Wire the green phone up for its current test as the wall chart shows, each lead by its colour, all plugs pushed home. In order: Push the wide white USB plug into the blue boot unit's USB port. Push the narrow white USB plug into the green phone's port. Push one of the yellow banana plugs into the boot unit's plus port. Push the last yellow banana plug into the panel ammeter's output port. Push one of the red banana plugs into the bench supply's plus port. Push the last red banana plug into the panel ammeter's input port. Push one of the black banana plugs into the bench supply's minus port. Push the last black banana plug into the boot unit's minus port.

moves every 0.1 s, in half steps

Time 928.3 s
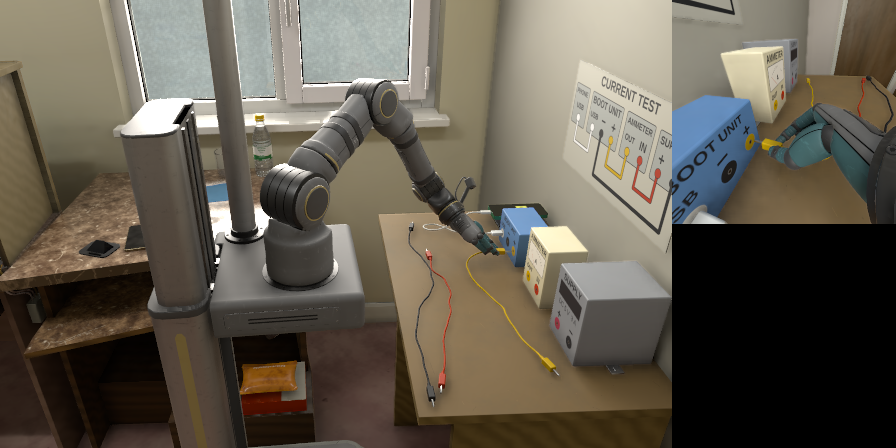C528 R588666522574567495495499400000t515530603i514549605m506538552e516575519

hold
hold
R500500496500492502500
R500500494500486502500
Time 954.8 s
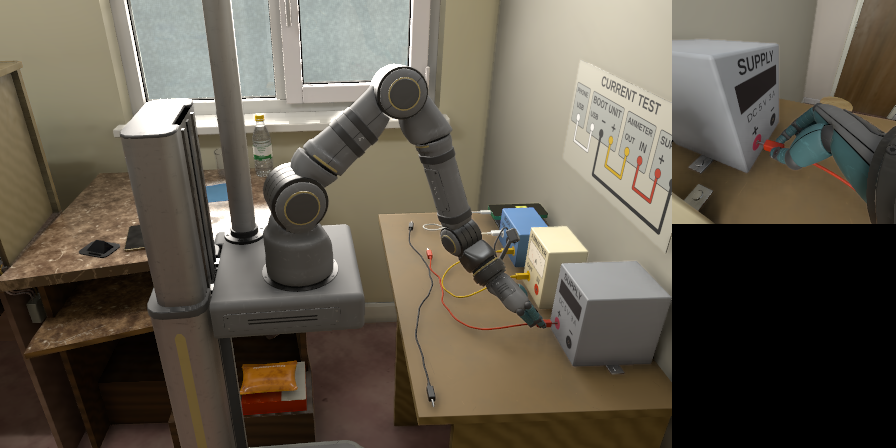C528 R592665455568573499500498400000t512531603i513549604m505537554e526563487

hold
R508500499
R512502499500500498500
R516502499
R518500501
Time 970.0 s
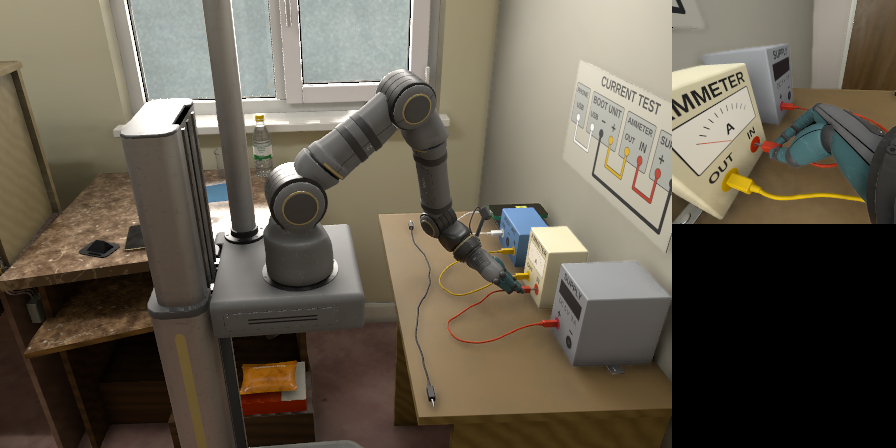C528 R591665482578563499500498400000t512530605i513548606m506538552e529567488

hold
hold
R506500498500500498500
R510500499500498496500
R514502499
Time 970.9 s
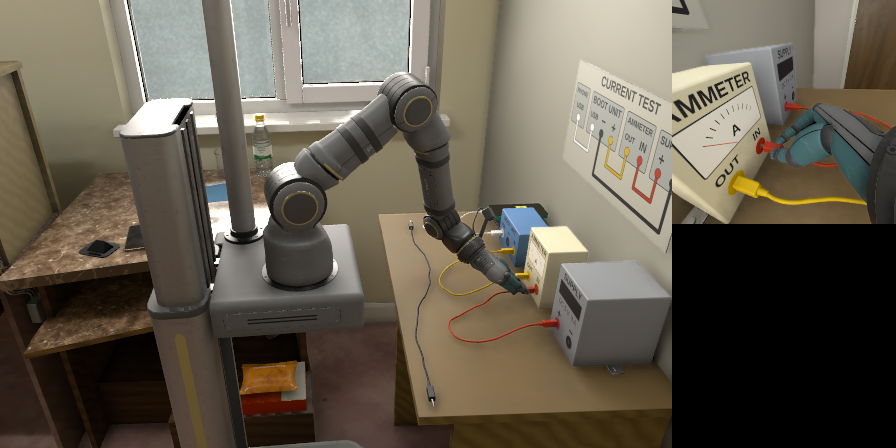C528 R593666482579562500501498400000t511530605i513548606m506538552e530568488

R522500500
R524502500
R526502500
R526502500t506525489
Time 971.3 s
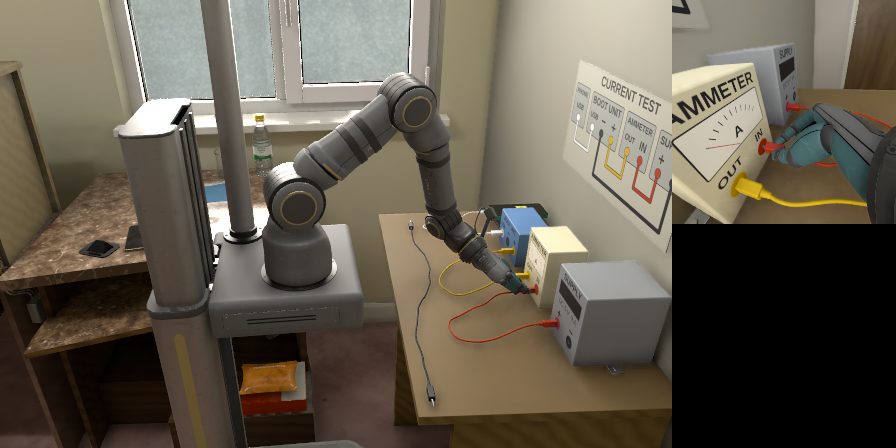C528 R594665482579562500501498400000t509531604i513548606m506538552e530568488

hold
hold
hold
R518502499
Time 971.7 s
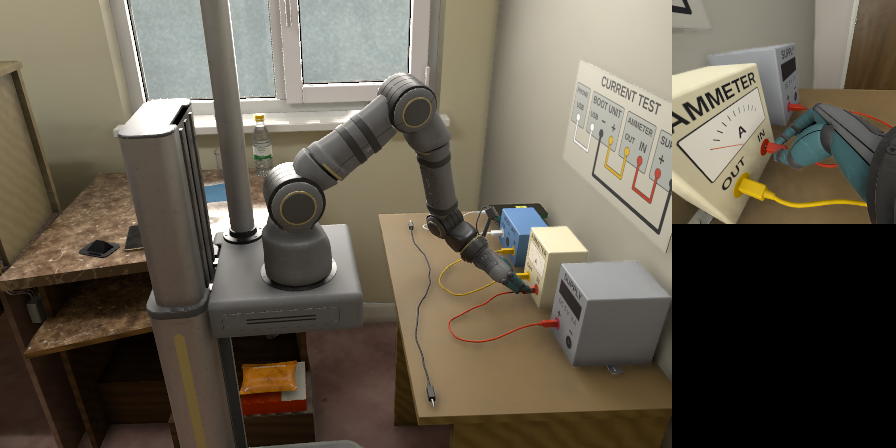C528 R594665482579562500501499400000t506531604i513548606m506538552e531568488

R514502499
hold
hold
hold
R510504499t504513496i502487495
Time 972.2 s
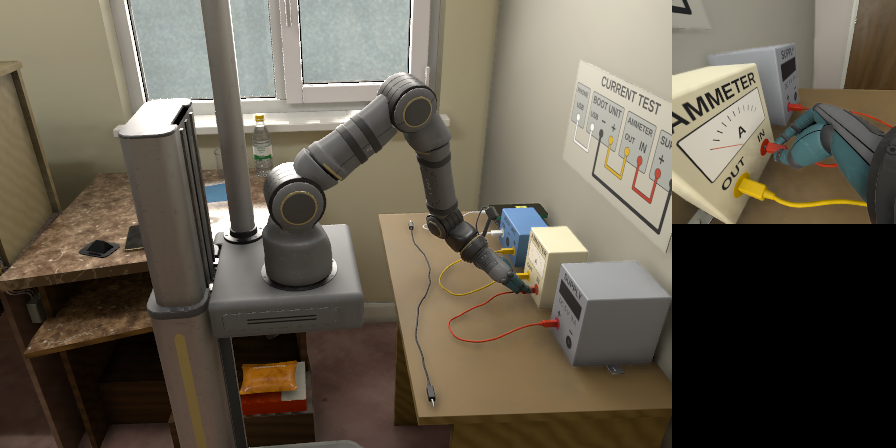C528 R594665482579562500501499400000t506531604i513548606m506538552e530568488

R504504498t499500500i500499500
Rt500499500i500501500
R502502500t501499500i500502500
R494502500t501499500i500502500
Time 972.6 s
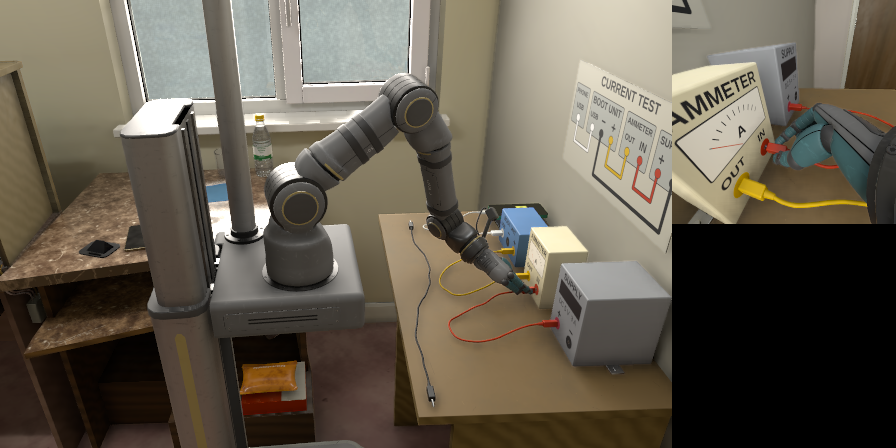C528 R595666482579562500501499400003t505528604i513549606m506538552e531568488

R482502499502500500500t501498500i500503500
R474502498t503496500i499505500m500499504
R472502498t505497500m500499503
R480502499502498500500t505498500i500502500m500499507
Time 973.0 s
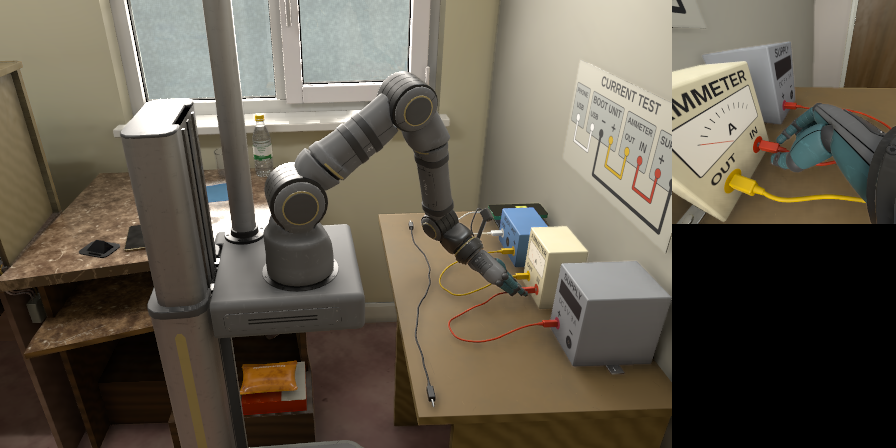C528 R591666482579561500501499400008t508525604i513554606m506537555e530567488

Rm500500504
R498500498t502500500
Rm500500502
Rt501500500
hold
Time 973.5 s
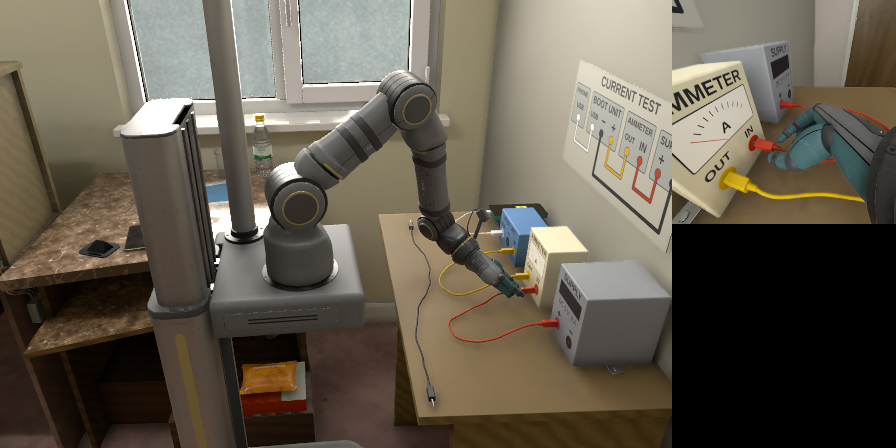C528 R590666482579562501502500400008t512525604i513554606m506537560e529567488

R500500498m499500502
R502502496
R502504496
Rm500500501
hold
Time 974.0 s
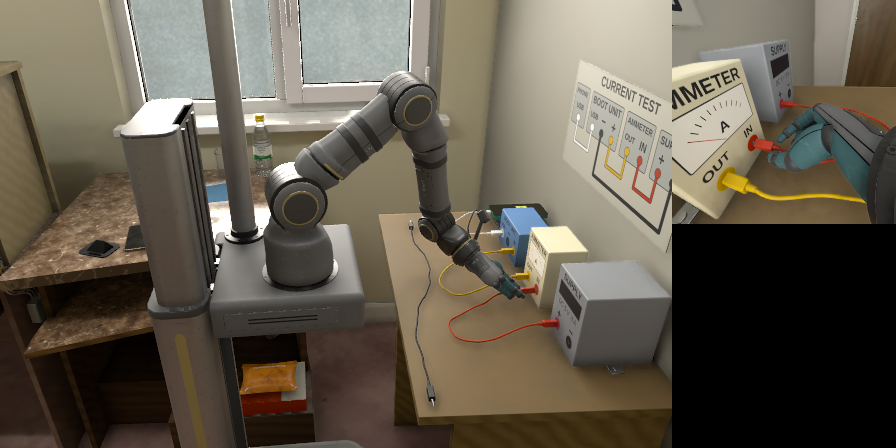C528 R590667482579562501502500400008t512525604i513554606m505536562e530567488

hold
Rt501502500i500496499
Rt500505500i500493499
Ri500494500
Rt500504500i500496500
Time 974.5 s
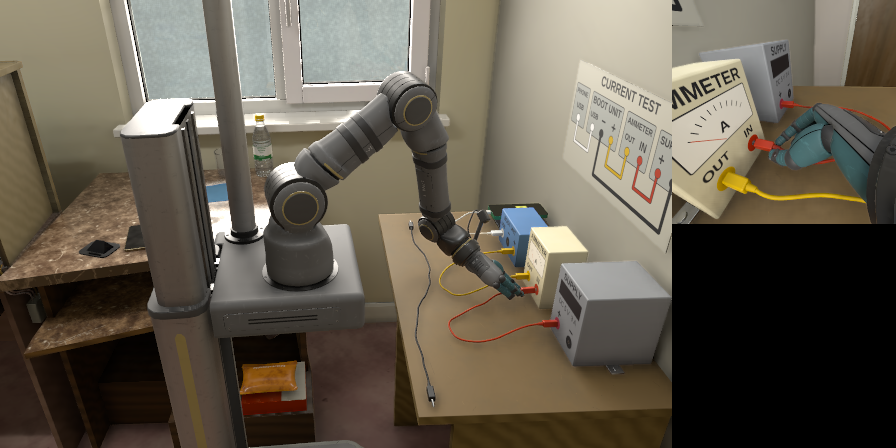C528 R590667482579562501502500400002t512528604i513549606m505536562e530567488

Rt500504500i500496500
Rt501503499i501496499
Rt501506498i501493498m500500498
R504498498m500500497
R506498500t501507498i501492497
R508496501t501508498i501492497m500500497
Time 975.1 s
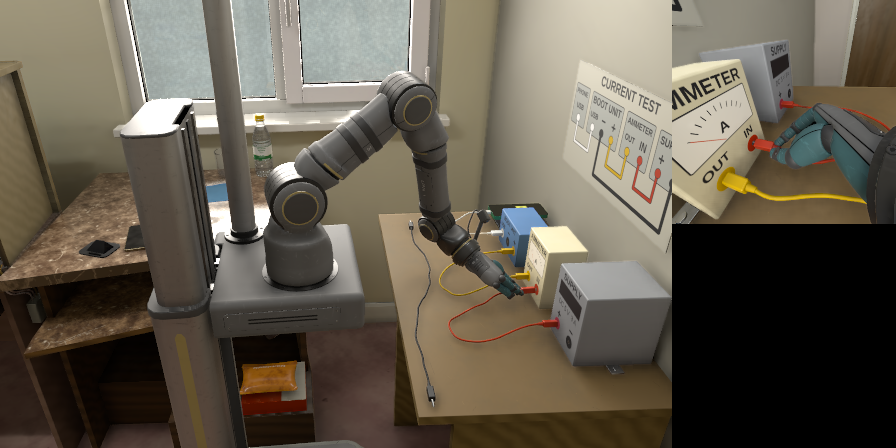C528 R590667482579562501502500400000t512530604i514546605m505537560e530567488

R510496503t502509498i502491497
R512498503t502510497i502490496m500500497
R514498503t502511497i502489496
R516500501t502512496i502487495m500500498
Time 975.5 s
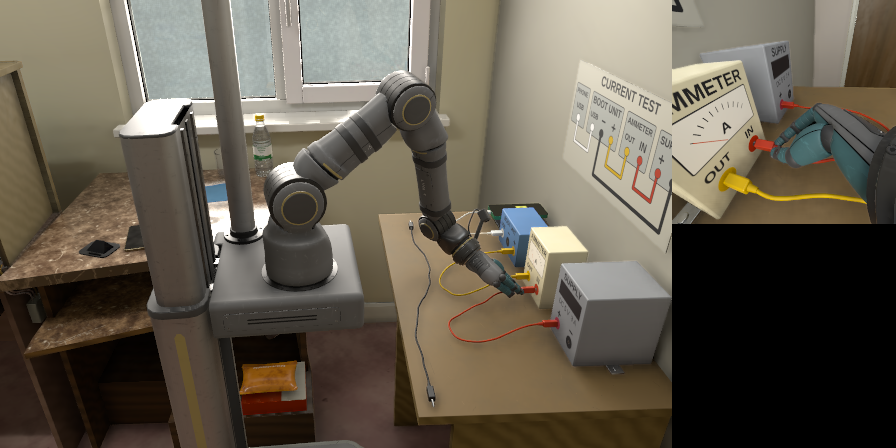C528 R590666482579562501502500400000t512532604i514546605m505537557e530567488

R518500501i502486494
R520500501t503513495i503485494
R522500502t503514494i503484493
R524500502t503515494i503483493
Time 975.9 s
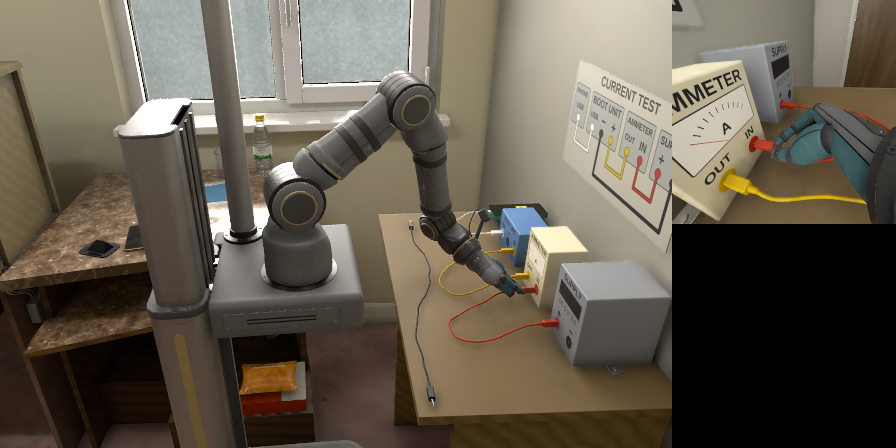C528 R591666482578562501501500400000t512532604i516545605m505537556e530567488

R524500502t503517493i501483492m500501499
Rt503519493i502482492
hold
R514502503t505521491i504481490m500500499
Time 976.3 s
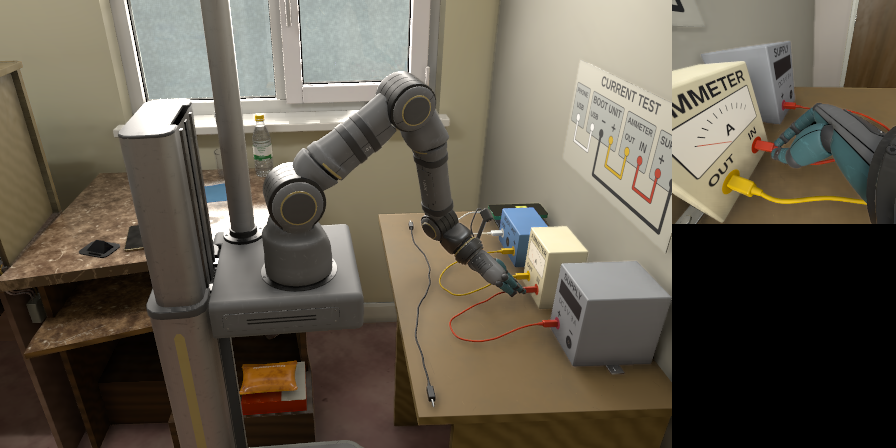C528 R592666482578562501501500400000t510531604i514544605m505538555e530568488

R512502503t505522490i504479489
R510502503
Rt505524489i505477488m500500499
hold
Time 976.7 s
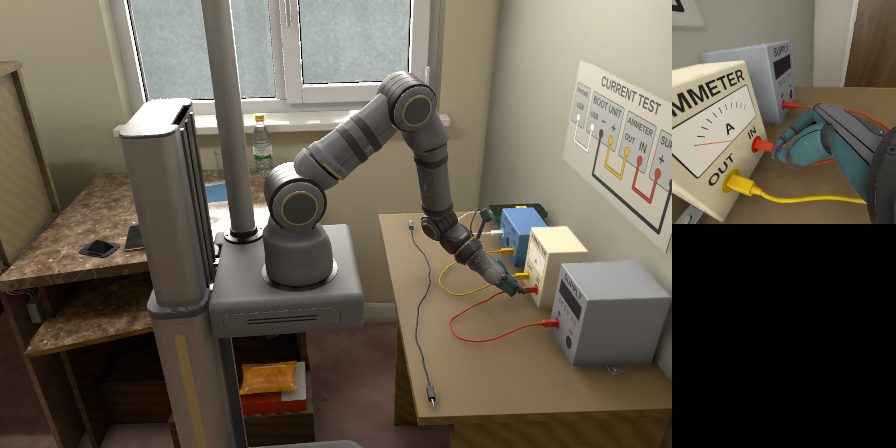C528 R591666482579562501501500400000t511532604i514544605m505538554e530568488

R512500501
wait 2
R508500501t505520491i504481490
R506500500t503505497i501497497m500500502
R504500500t502486501i499516501m500500504
R502500500t502480501i499522501m500499507
R500500500t502479501i499524501m500499506
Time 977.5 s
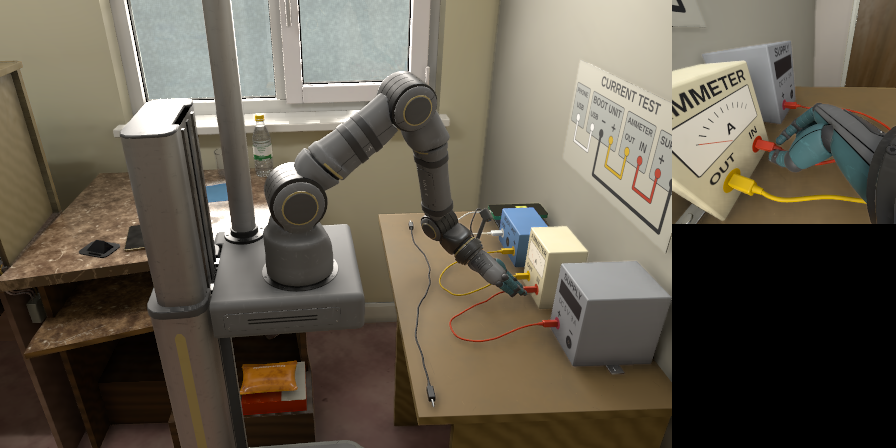C528 R592666482579562501502500400012t512522605i513556606m505537558e530567488

R494498498t501487500i500513500
R482482493t500496499i500503499m500500503
R469464486500504500500
R452454473502518502500t500501500m500500501
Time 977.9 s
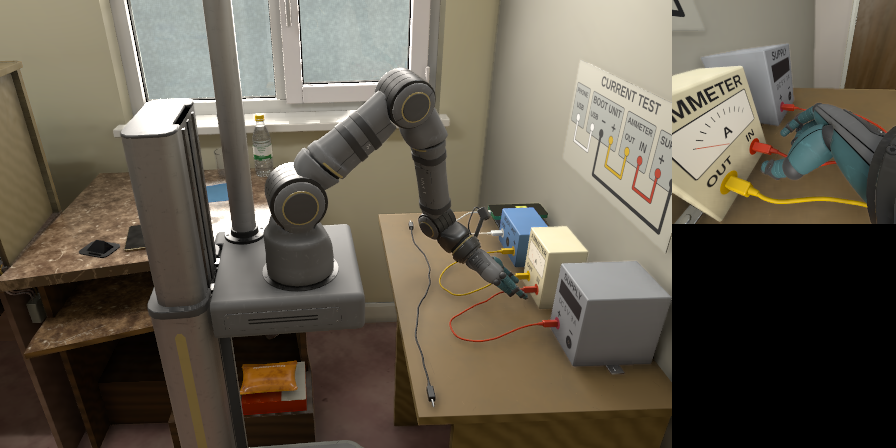C528 R589664481579562501502500400028t513511604i513567605m505537562e528565488

R441454462502532504500
R435464449504544504500
R434474443504548506500
R434482437504552506500
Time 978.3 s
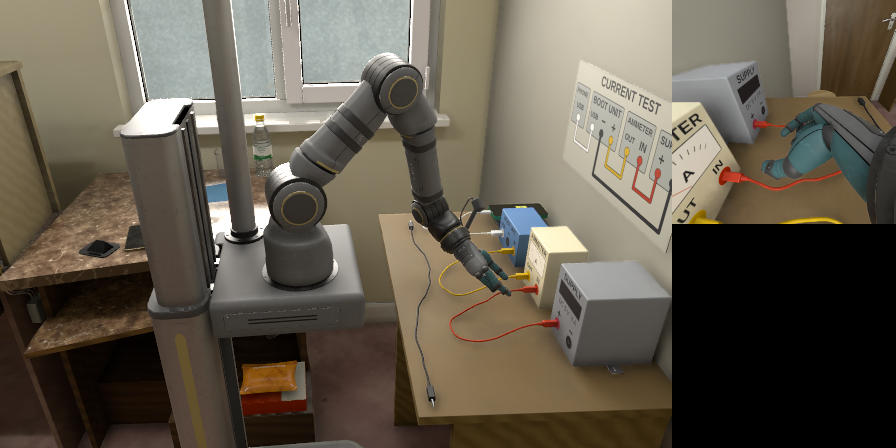C528 R579657474576563486481502402028t513511604i513567605m505537563e522558485

R435488433504552506500
R435494433504552506500
R437496431504552506500
R437500431504550506500
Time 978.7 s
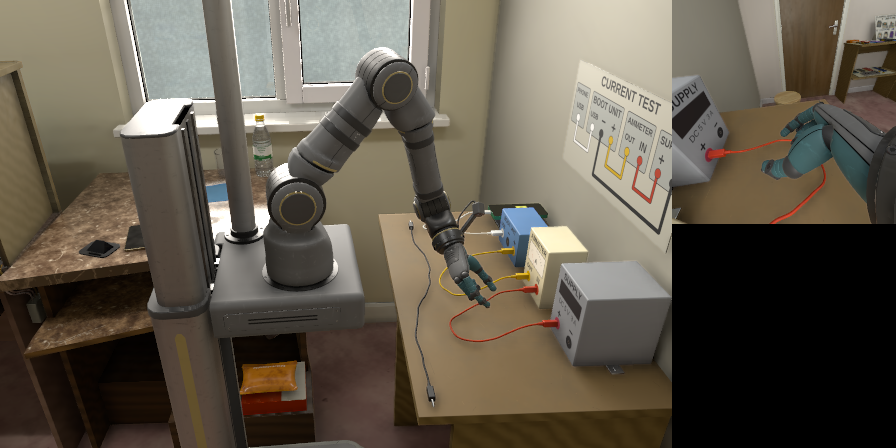C528 R569656464568566469456503410028t513512605i513567605m505537563e520556482

R439502430504550506500
R439504430504550506500
R441506428504552506500
R441508428504552506500
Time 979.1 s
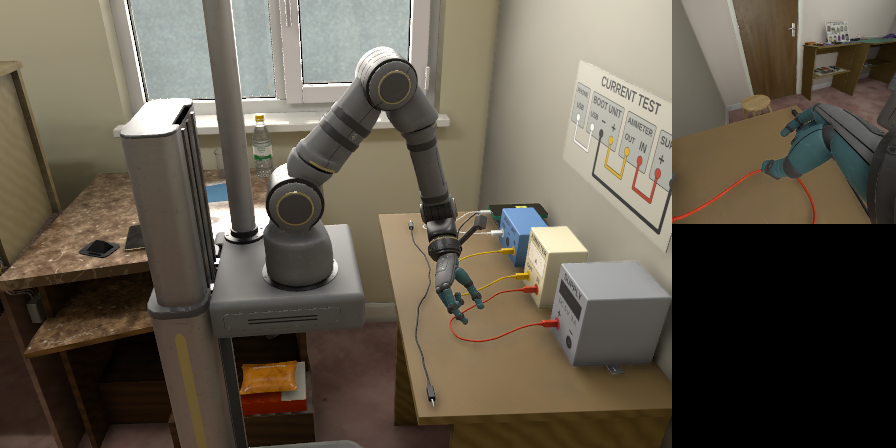C528 R557657450552569450430502429028t513512605i513567605m505537563e520555478

R443510428504550506500
R443514428504550506500
R443516428504550506500
R443520428504550506500
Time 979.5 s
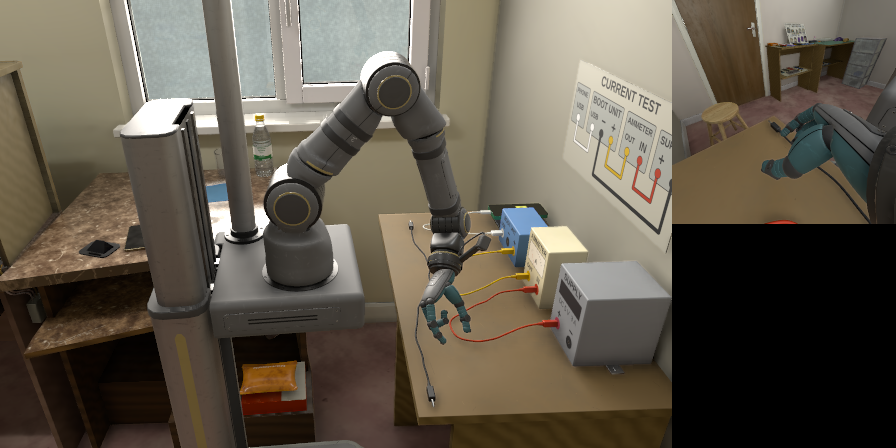C528 R547659438534572439412501452028t513512605i513567605m505537563e521556473

R445524430504550506500
R452532438504546504500
R459538449502538504500
R474530466502524502500
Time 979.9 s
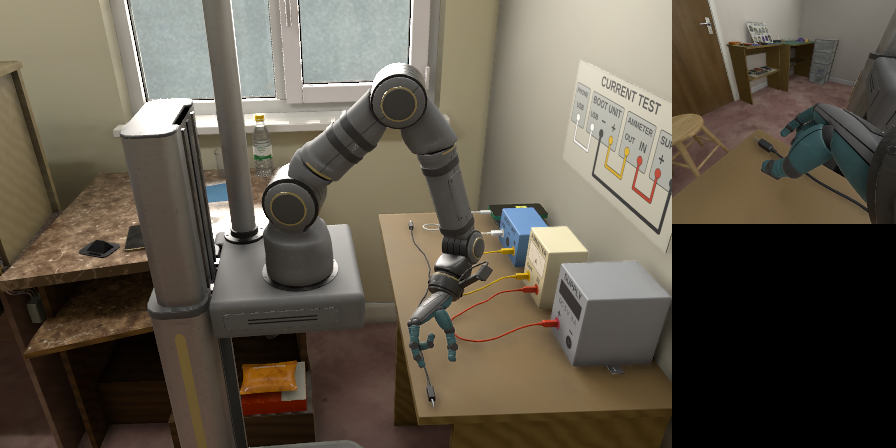C528 R537664427515574434403499477028t513512605i513567605m505537563e525560466

R487516483500512502500
hold
hold
hold
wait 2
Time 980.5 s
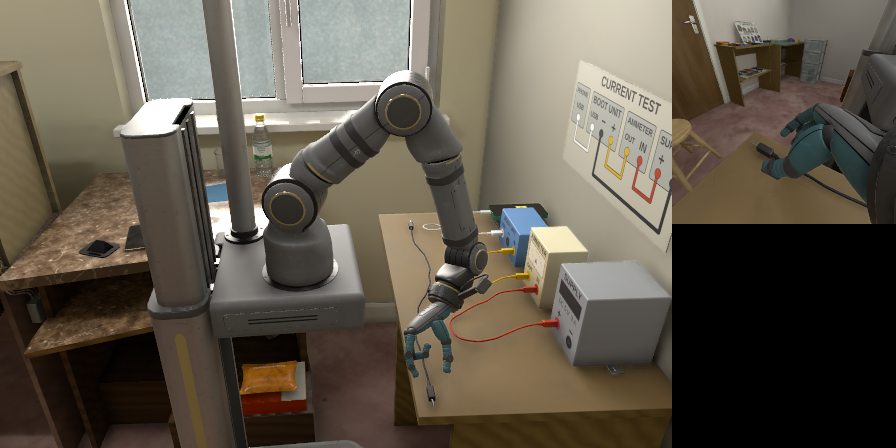C528 R536666425510574433402498483028t513512605i513567605m505537563e526562465

R502500500
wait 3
R499508488t500503500i500498500
R498518476t500508500i500492500
R496526472t500502500i500498500
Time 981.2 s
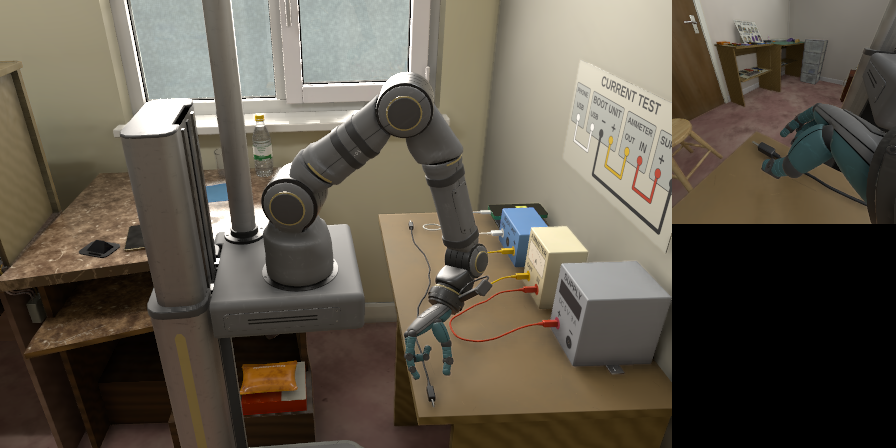C528 R536667423510574433402498482024t513514605i513564605m505537563e527563464

R498528476t500510499i501491499m500500498
R497524486t500503500i500497500m500500499
R500518494t500504500i500497500m500500501
R500510498m500500501
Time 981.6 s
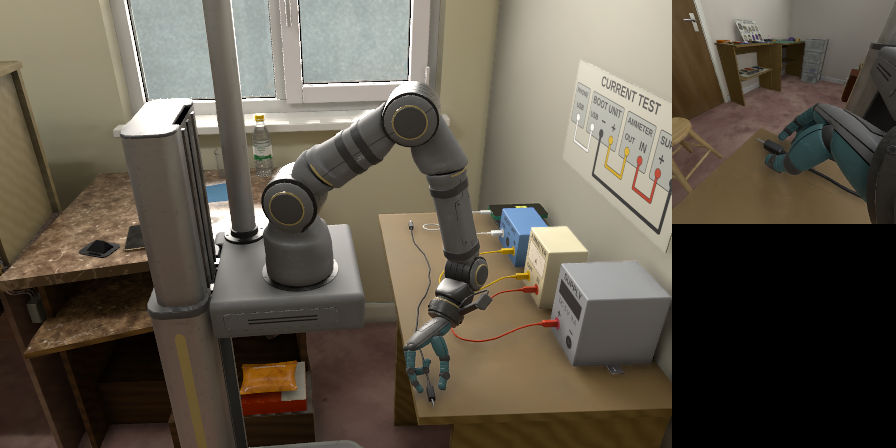C528 R535671420510574433402498483015t513520604i513559605m505536562e529566463

Rt500510498i501490498m500500499
Rt499501500i499500500m500501500
Rt500504499i500497500m500501500
Rt501510497i501491498m500500498
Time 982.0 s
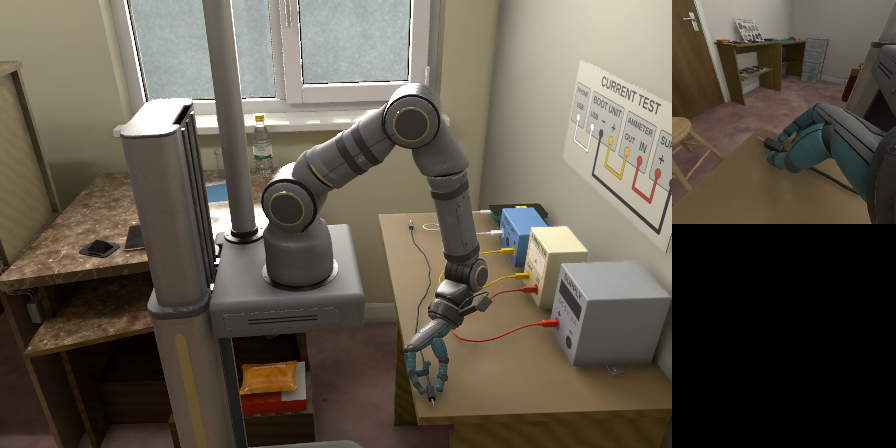C528 R535672420510574433402498482010t513524604i513556605m505537562e530566462

Rt500501500i500500501m500499500
Rt499497501i499502501
Rt500499501i500499500m500500501
Rt501511497i502487496m500500498
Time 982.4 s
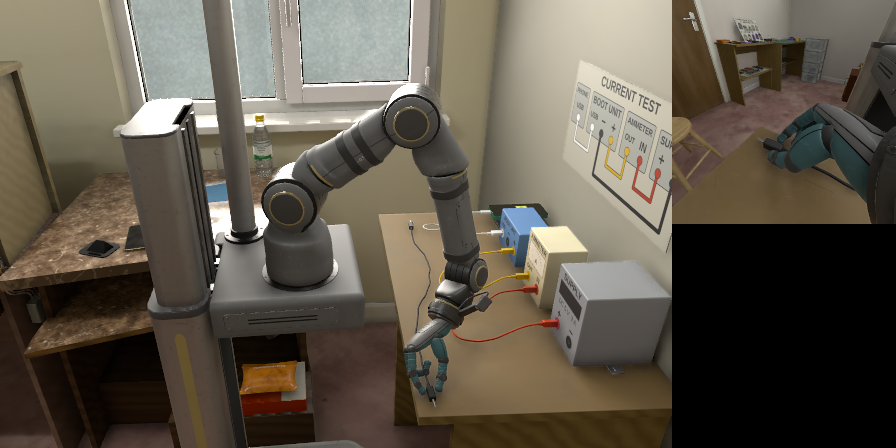C528 R535672420510574433402498482007t513526604i513554605m505536562e530566462

Rt502521492i503479491m500500497
Rt500498501i499504501m500500501
Rt501505499i501496499m500500501
Rt501514495i502487495m500500499
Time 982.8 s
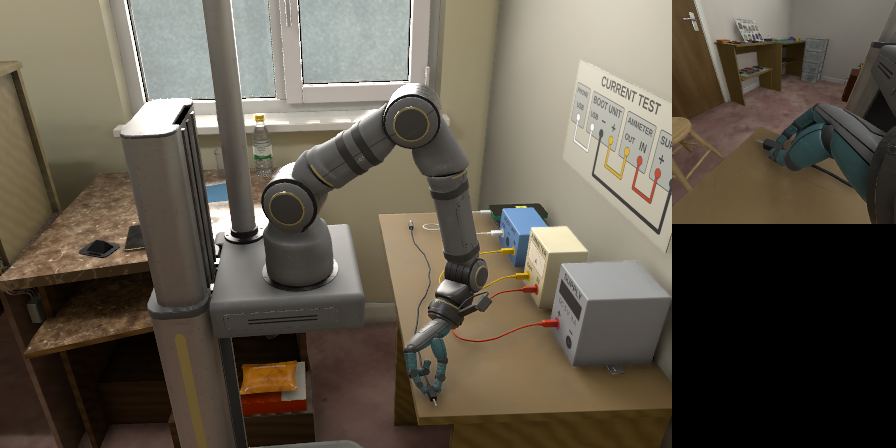C528 R535672420510574433402498482002t513529604i513551604m505536561e530566462

Rt502520491i504480491m500500497
R500496500t502519492
R500488500t502519492i504481491m500500497
R500474500
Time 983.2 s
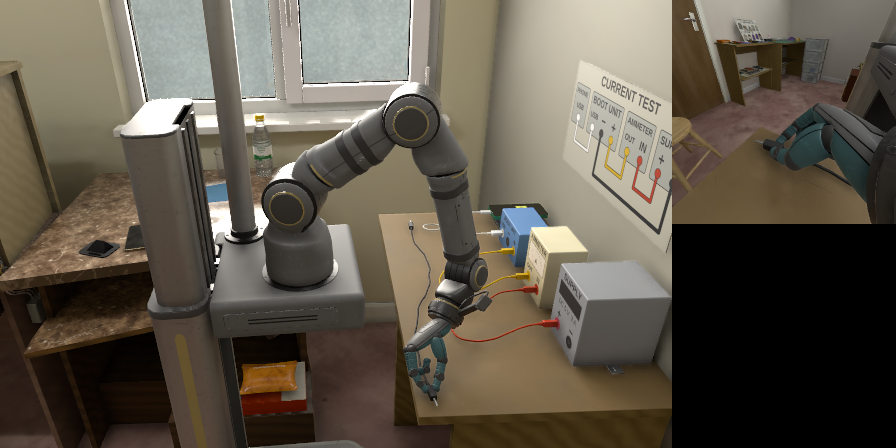C528 R535671420510574433402498482000t513531603i513549604m506536558e529566463

R500460498m500500497
R500460498
R500472500
Rm500500498
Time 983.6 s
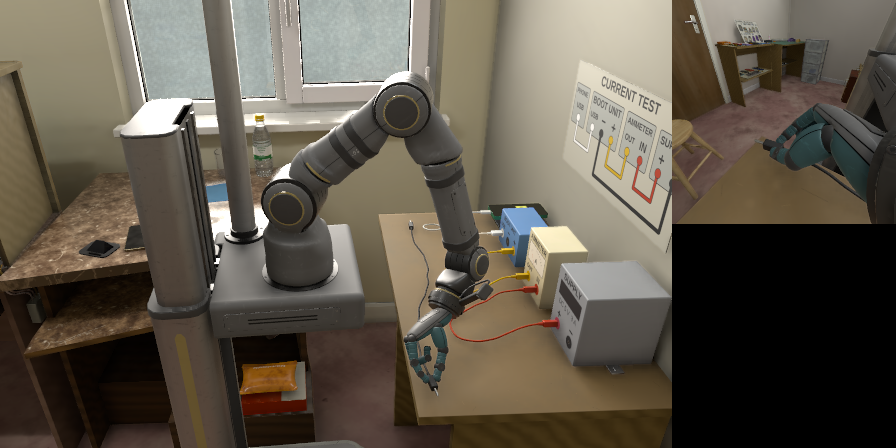C528 R535666420511574433402498482000t513531603i513549604m506536555e525561463

R502496500
hold
hold
R512484505500484500500m500501499
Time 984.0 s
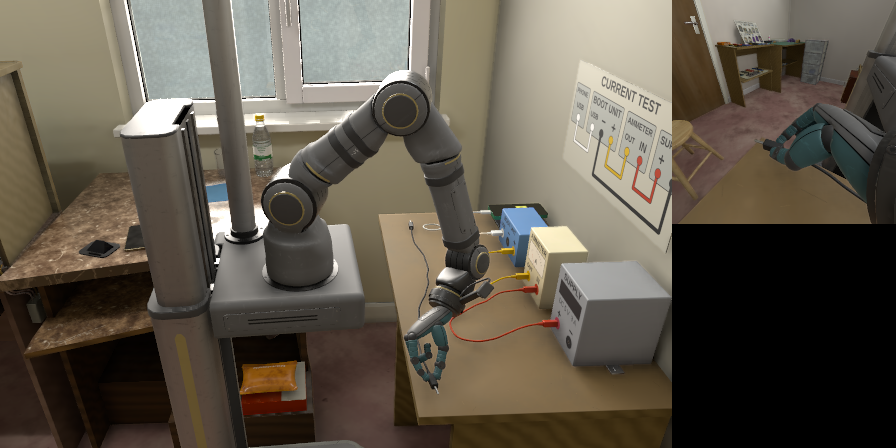C528 R535665420510574433402498482000t513531603i513549604m506536554e525561463

R525472512500468500500
R541468519500456500500
R550474524500454500500
R556484526500452500500
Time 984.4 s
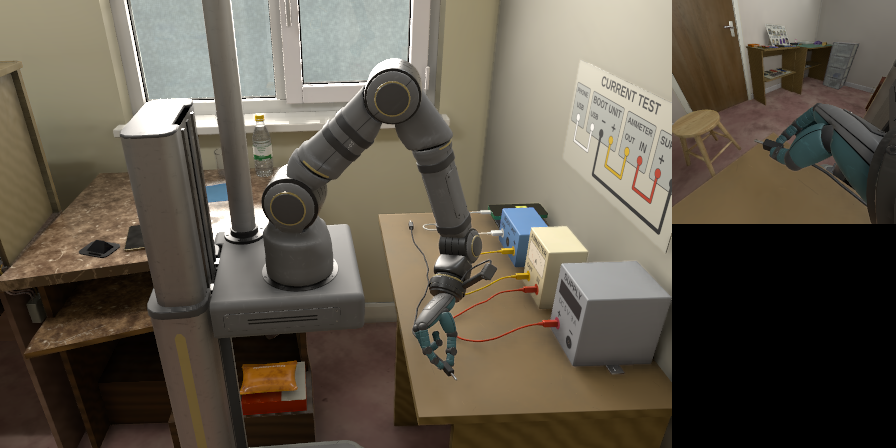C528 R542660423526574438408498460000t513531603i513549604m506537553e522557467

R558490526500452500500
R558494526500452500500
R558496526500452500500
R558498526500452500500
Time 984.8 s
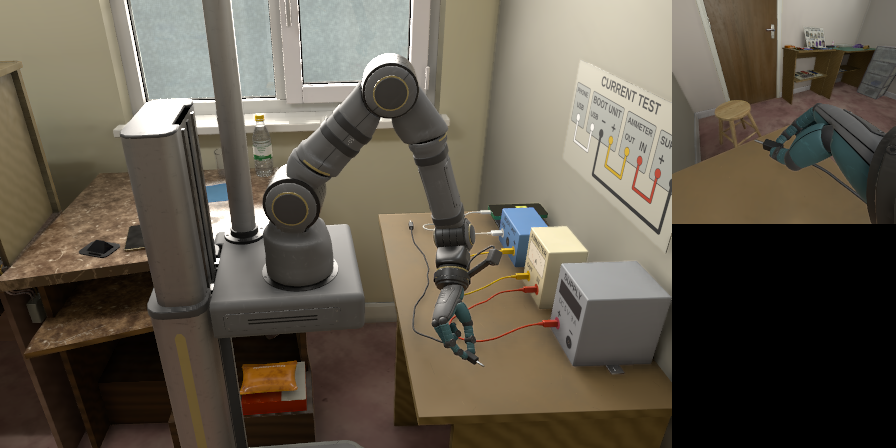C528 R552659428542574447423498436000t513531603i513549604m506537553e521556470

R560498524500452500500
R560500524500452500500
R561502522500452500500
R561504522500452500500
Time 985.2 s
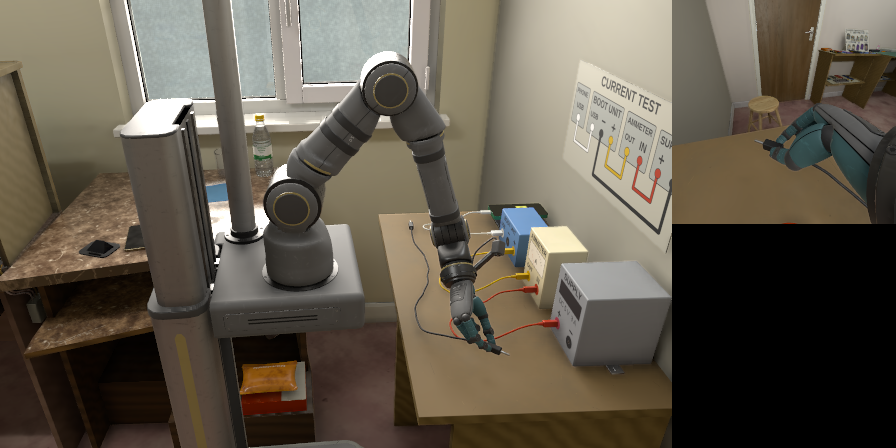C528 R562659432553574459441498420000t513531603i513549604m506537553e520555472

R561506520500454500500
R563506520502454498500
R563508520502452498500
R563508518500452500500
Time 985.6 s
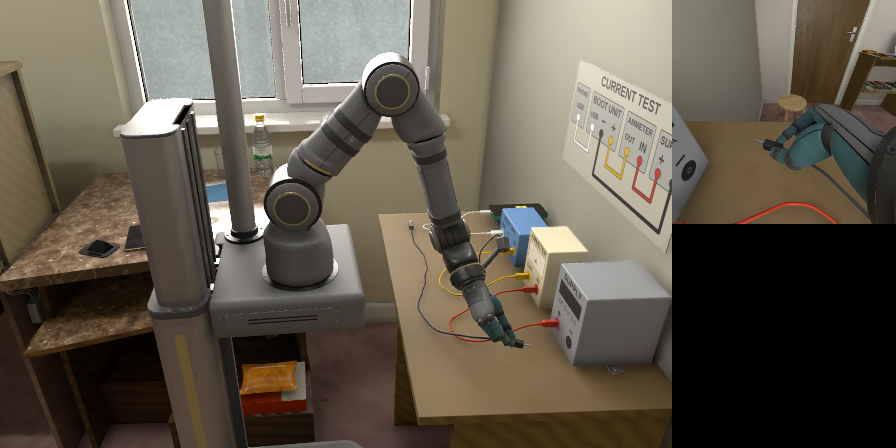C528 R574661437563574477467498406000t513531603i513549604m506537553e521556472

R563512516500452500500
R563514514500452500500
R561518512500454500500
R555518510500462500500
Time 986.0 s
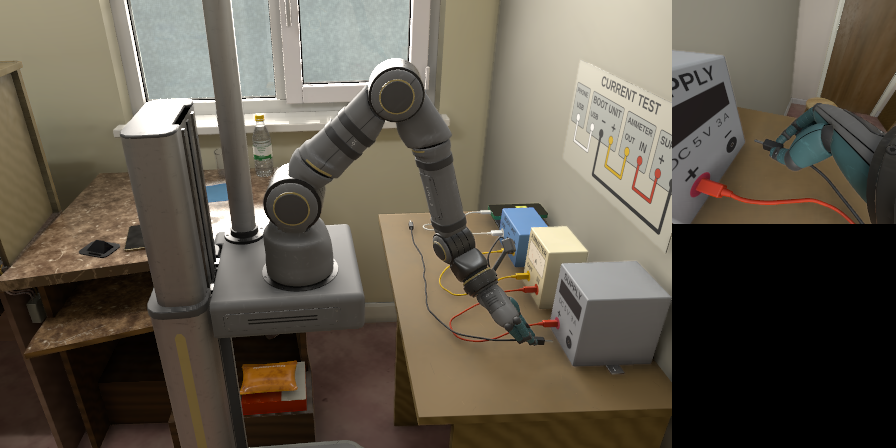C528 R584663440567574494494498400000t513531603i513549604m506537553e523558471

R548520507500474500500
R532514502
hold
R506502500
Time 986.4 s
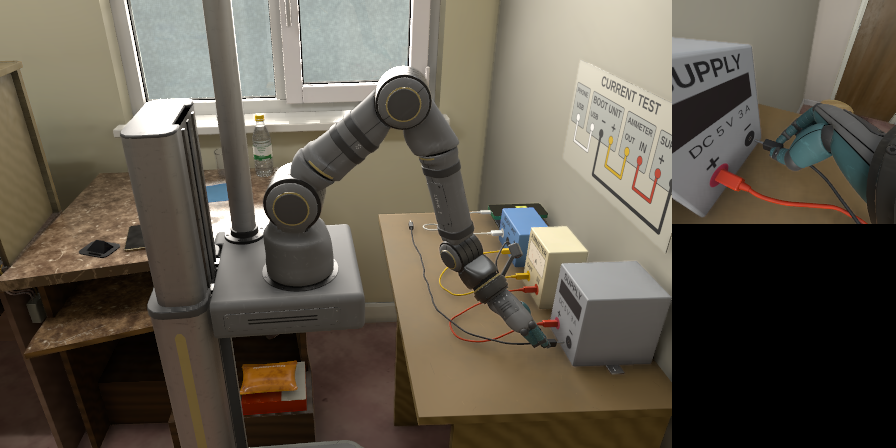C528 R589666441567574500502498400000t513531603i513549604m506537553e526561470

hold
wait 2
R504498498500500498500
R506498498
R510498499
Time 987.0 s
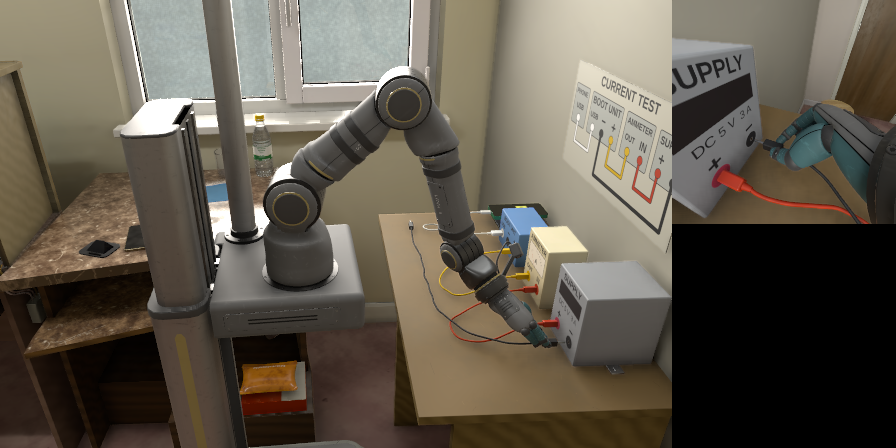C528 R590665441567574500502498400000t513531603i513549604m506537553e526561470

R512498501500500498500
R512498501
R512500501
hold
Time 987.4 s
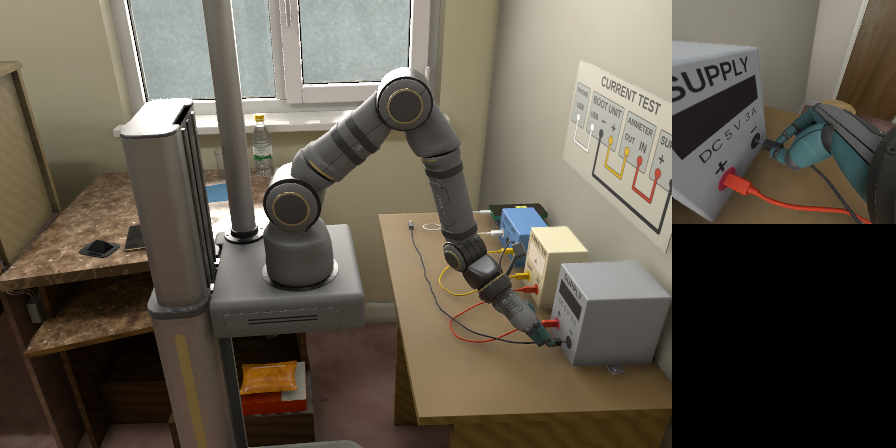C528 R592665441568573500502498400000t513531603i513549604m506537553e527562470

hold
hold
R506500498500498498500
R510500499500496496500
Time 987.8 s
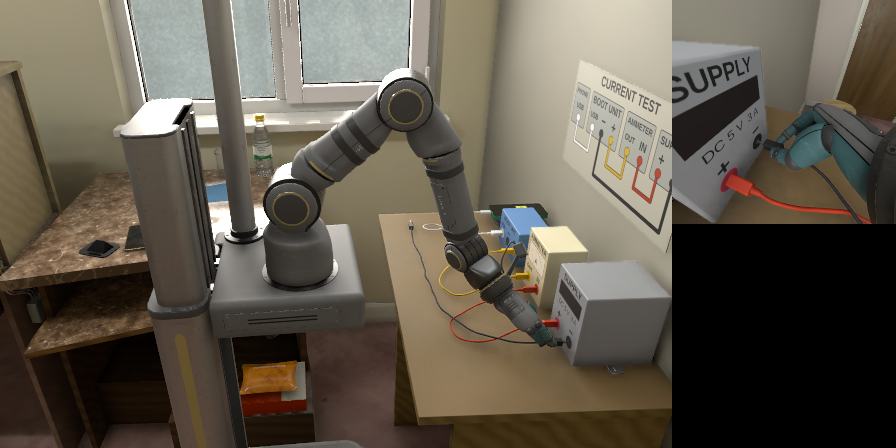C528 R592665441568573500503498400000t513531603i513549604m506537553e527562470

R514500499
R516500499
R518502501
R518502501
